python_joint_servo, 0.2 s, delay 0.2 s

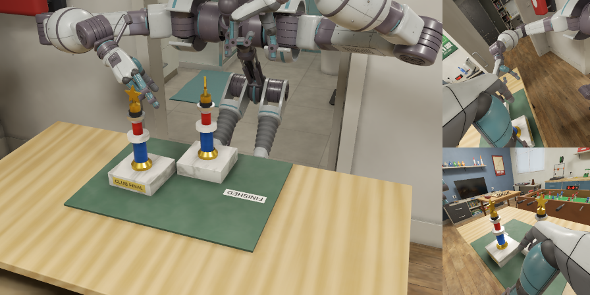R joints 125 61 -76 122 -76 50 -139, 627 -63 1010, -30 54 -79, 87 50 2, 66, tips 22 -1 153, 21 118 155, 9 54 93. L joints 140 63 -68 113 127 -85 -25, 567 208 1147, 0 0 -100, -11 99 0, 68, tips 22 2 153, 21 -118 154, 9 -54 93. Torso joints 272. Camera 1710 581 1558, -80 -32 -51, -37 93 -1
right.servo_j([2.173, 1.072, -1.321, 2.124, -1.323, 0.870, -2.419])
right.gripper.move(0.066)
right.move_thumb(0.022, -0.001, 0.153)
right.move_index(0.021, 0.118, 0.155)
right.move_middle(0.009, 0.054, 0.093)
left.servo_j([2.447, 1.106, -1.195, 1.969, 2.222, -1.476, -0.430])
left.gripper.move(0.068)
left.move_thumb(0.022, 0.002, 0.153)
left.move_index(0.021, -0.118, 0.154)
left.move_middle(0.009, -0.054, 0.093)
torso.move(0.272)

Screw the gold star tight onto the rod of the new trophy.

right.servo_j([2.170, 1.082, -1.312, 2.123, -1.302, 0.884, -2.436])
right.gripper.move(0.068)
right.move_thumb(0.021, -0.003, 0.153)
right.move_index(0.022, 0.118, 0.155)
left.servo_j([2.447, 1.117, -1.193, 1.978, 2.230, -1.479, -0.425])
left.move_thumb(0.023, 0.002, 0.153)
left.move_index(0.022, -0.118, 0.154)
torso.move(0.273)
